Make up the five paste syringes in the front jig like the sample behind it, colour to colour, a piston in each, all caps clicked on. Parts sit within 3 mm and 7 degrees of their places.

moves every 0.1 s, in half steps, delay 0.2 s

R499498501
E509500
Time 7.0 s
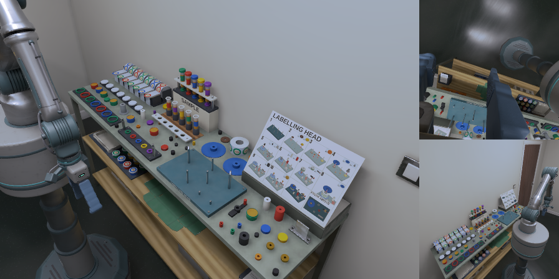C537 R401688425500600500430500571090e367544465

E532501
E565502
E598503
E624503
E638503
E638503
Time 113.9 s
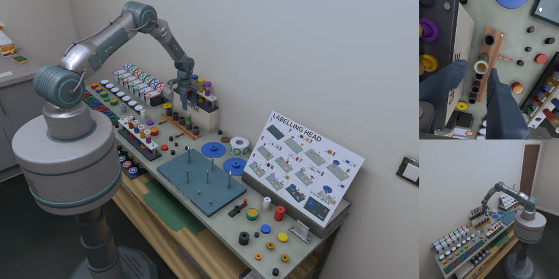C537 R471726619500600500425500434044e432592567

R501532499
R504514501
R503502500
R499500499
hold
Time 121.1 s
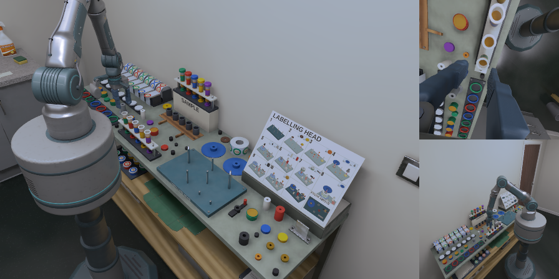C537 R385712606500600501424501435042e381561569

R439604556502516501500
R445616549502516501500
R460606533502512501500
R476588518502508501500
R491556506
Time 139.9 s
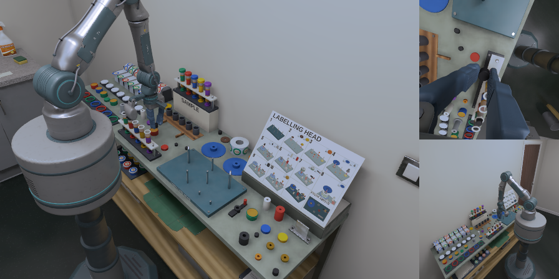C537 R431711564501600501425502434020e420555548

R476524500
R491524498
hold
hold
hold
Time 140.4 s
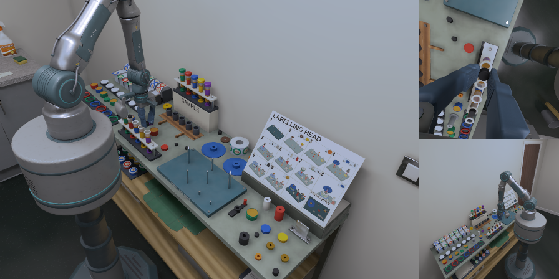C537 R426714564500600501425501434020e417556551

hold
hold
R501498499
hold
hold
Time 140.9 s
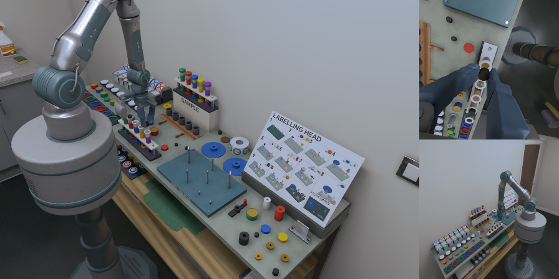C537 R426714564500600501425501434020e417556551

hold
R499520499
R497538500
R497540500
R500528500
R500516497
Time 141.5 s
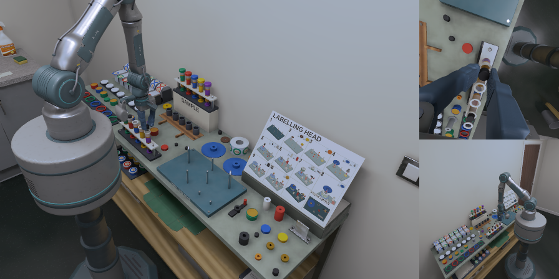C537 R426720564500600501425501434020e420562555

R500508497
R498504496
hold
hold
hold
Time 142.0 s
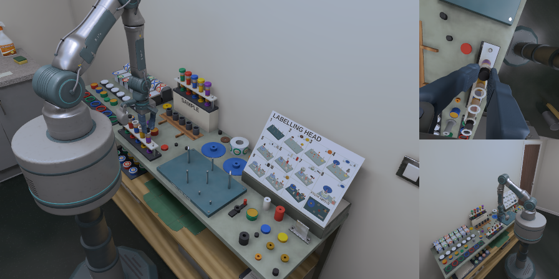C537 R426723564500600501425501434020e421564557

hold
hold
hold
hold
R498496496500500500509
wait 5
R497484500
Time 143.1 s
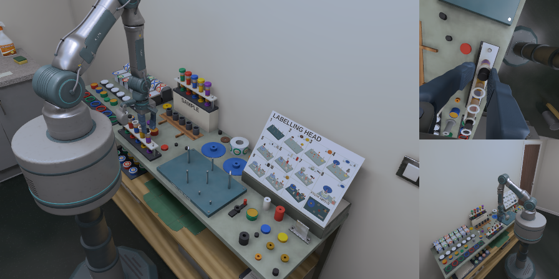C537 R426723564500600501425501434029e421564557

R492456503
R476434521
R454432553
R433446585
R422464604
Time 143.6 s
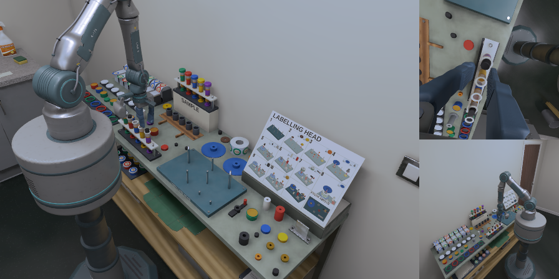C537 R421712569500600501425501434029e411554553

R419486607
R423508600
R438530576
R464546543
R485542516
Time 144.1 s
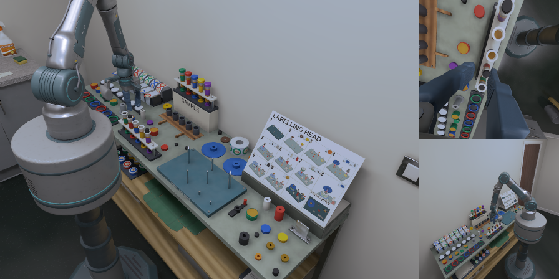C537 R401710595501600500425501434029e393557563

R496522502
hold
hold
hold
R501502499
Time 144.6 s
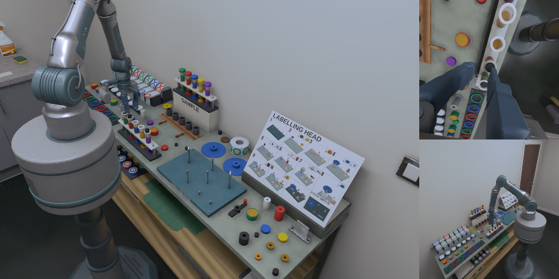C537 R399716598500600501425501434029e392562567

R501506501
R501508501
R501508501
R500508500
R500508500
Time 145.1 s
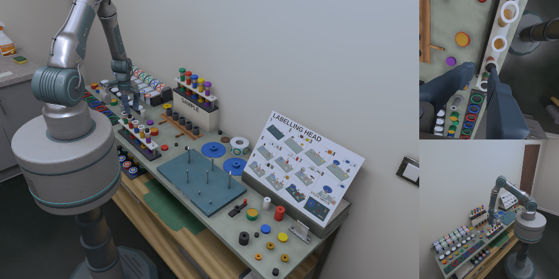C537 R400718599500600501425500434029e393564569

R497508500
R497508500
R497508500
R499508499
R500508497
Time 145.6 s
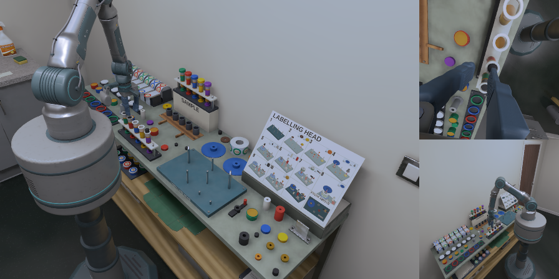C537 R399721599500600501425501434029e393566571

R501508496
hold
hold
hold
R504468493
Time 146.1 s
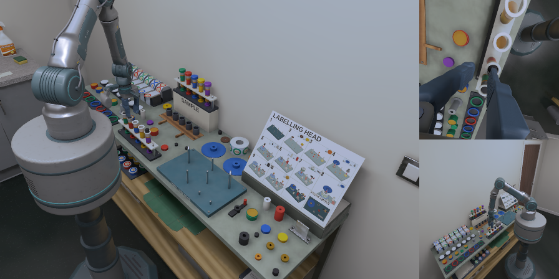C537 R399722599500600501425501434029e393568572

R513440482
R538430454
R563438425
R584454406
R592474399
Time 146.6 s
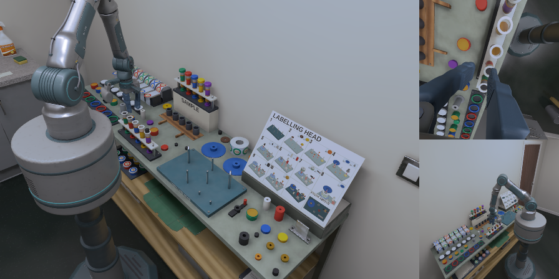C537 R407710591500600501425501434029e397556561

R589498400
R578516409
R553538437
R528548466
R509534487
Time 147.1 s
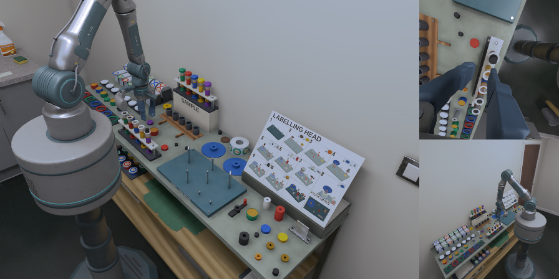C537 R428711568500600501425501434029e416554550

R500512497
hold
hold
R500498497
R501502496
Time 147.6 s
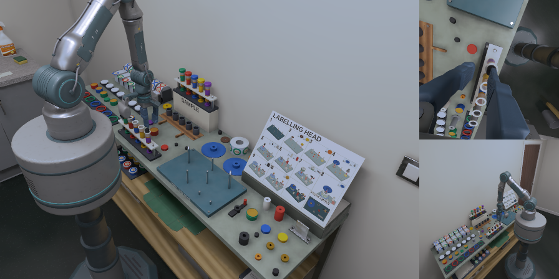C537 R429715566500600501425501434029e419558552

R502506494
R504508493
R504508493
R501508493
R501508493
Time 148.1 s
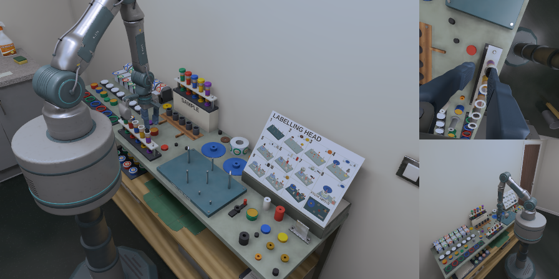C537 R430717565500600501425501434029e420560553

R501508493
R501508493
R501508496
R501510496
R500510497
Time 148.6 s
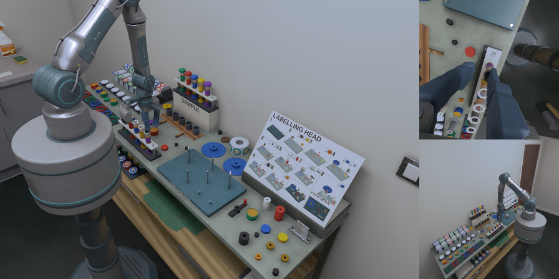C537 R430720564500600501425501434029e422562554

R499510499
R499506499
hold
hold
R507468501505494497500
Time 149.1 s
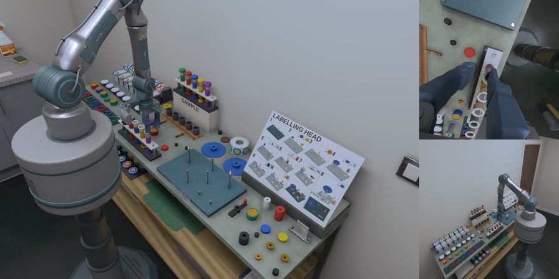C537 R430723564500600501425501434029e423564555

R522438509511486491500
R556430524518470484500
R590444537518454479500
R615468547515442475500
R621492550511434472500
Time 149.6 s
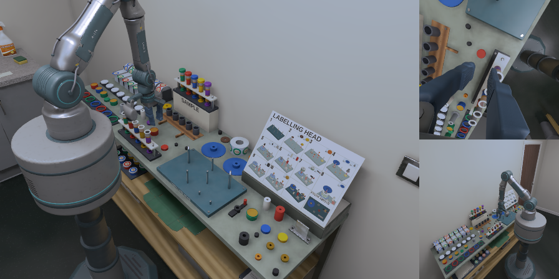C537 R444709571511598514446518418029e422554546

R616508546509430472500
R608516540507430471500
R599520535504430470500
R594524536504432469500
R594530537502434468500
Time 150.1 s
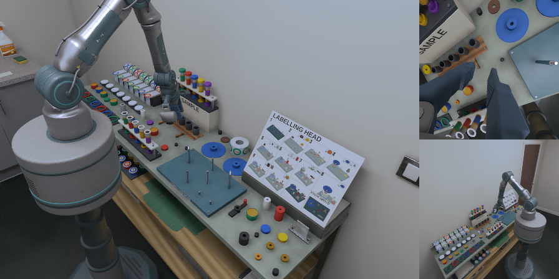C537 R471712581520593530505529404029e435563542

R594534539502434466500
R597540543502434466500
R598546545502434462500
R603556549502438460500
R604564554502444461500
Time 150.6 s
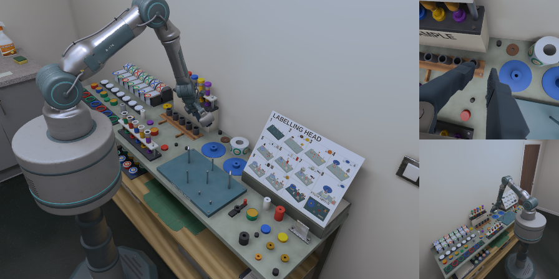C537 R500724594525585546572516432029e450580542

R591570556506462469500
R576568555508482477500
R554562549507496484500
R536550542506500490500
R515528524
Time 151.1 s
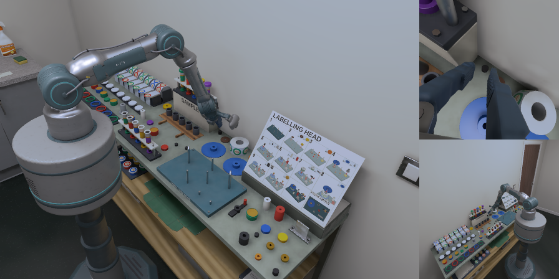C537 R520740606530578555588501452029e459609544

R502508508
hold
R495500498502500499500
hold
hold
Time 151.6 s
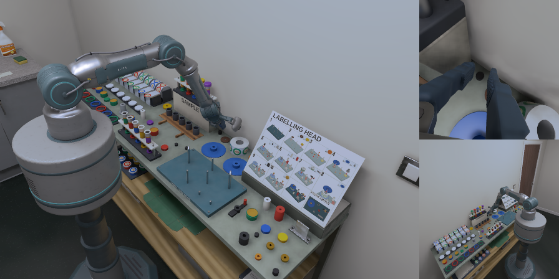C537 R523744609531576557588500452029e459614545

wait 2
R496498500
R494496501
hold
R496496500
hold
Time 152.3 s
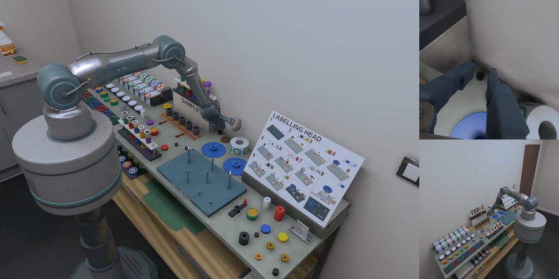C537 R522744610532576557588500452029e459615545

hold
R499514510
R502532517
R500542513
R498538505
R494526501
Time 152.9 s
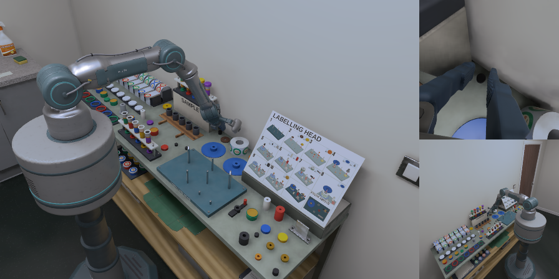C537 R523751613531576557588500452029e459622546

R493512499
R493502499
hold
R497498499
hold
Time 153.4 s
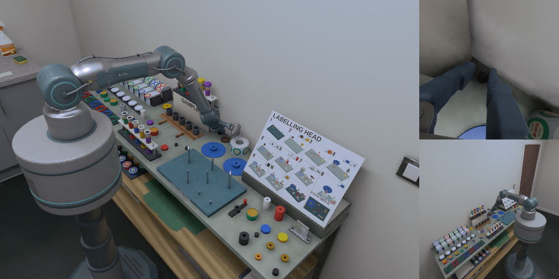C537 R523754613531576557588500452029e459626547

hold
R496496497500500500489
hold
hold
hold
R495492498
